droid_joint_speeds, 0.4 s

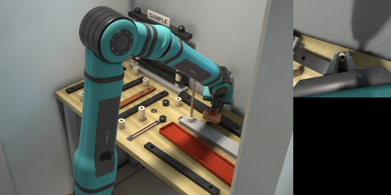R joints 6 4 126 37 29 116, 699 0 26, 46 25 -85, 48 -88 0, 24. Camera -393 -704 945, 57 59 -57, 72 -69 0

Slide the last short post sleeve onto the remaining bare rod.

[0.05, -0.11, 0.01, -0.06, 0.09, 0.08, 1.00]
